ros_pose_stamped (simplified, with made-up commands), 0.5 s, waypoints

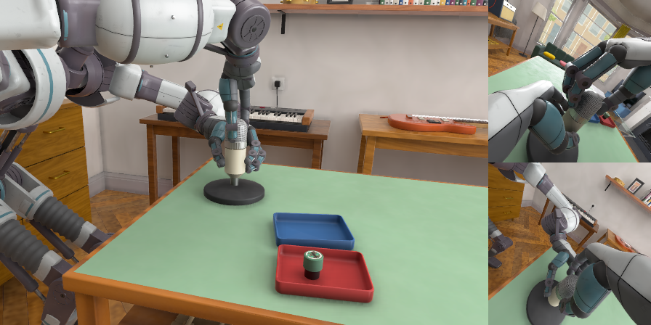R 646 -206 152, 1 0 -100, -3 100 0, 55, tips 21 21 153, 30 95 155, 6 96 154. L 648 -202 79, 15 -89 -44, -99 -17 0, 39, tips 22 -28 153, 31 -86 154, 6 -88 155. Camera 780 -1011 323, -13 95 -29, 99 15 3
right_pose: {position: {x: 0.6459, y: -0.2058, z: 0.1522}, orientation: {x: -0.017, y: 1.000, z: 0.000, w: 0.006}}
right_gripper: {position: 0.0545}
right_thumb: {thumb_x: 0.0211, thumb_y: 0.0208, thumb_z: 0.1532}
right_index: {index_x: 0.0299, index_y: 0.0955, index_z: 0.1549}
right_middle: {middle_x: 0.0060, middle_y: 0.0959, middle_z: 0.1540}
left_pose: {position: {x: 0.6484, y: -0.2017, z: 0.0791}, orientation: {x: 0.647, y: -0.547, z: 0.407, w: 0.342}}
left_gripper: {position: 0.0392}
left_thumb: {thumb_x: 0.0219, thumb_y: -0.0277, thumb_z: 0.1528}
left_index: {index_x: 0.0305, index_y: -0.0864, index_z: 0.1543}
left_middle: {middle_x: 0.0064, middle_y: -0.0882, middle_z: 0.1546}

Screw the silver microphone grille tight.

right_pose: {position: {x: 0.6462, y: -0.2066, z: 0.1517}, orientation: {x: -0.018, y: 1.000, z: 0.000, w: 0.002}}
right_gripper: {position: 0.0431}
right_thumb: {thumb_x: 0.0211, thumb_y: 0.0268, thumb_z: 0.1532}
right_index: {index_x: 0.0299, index_y: 0.0891, index_z: 0.1549}
right_middle: {middle_x: 0.0060, middle_y: 0.0903, middle_z: 0.1546}
left_pose: {position: {x: 0.6487, y: -0.2024, z: 0.0730}, orientation: {x: 0.651, y: -0.548, z: 0.401, w: 0.340}}
left_gripper: {position: 0.0248}
left_thumb: {thumb_x: 0.0208, thumb_y: -0.0641, thumb_z: 0.1416}
left_index: {index_x: 0.0295, index_y: -0.0615, index_z: 0.1463}
left_middle: {middle_x: 0.0069, middle_y: -0.0755, middle_z: 0.1503}
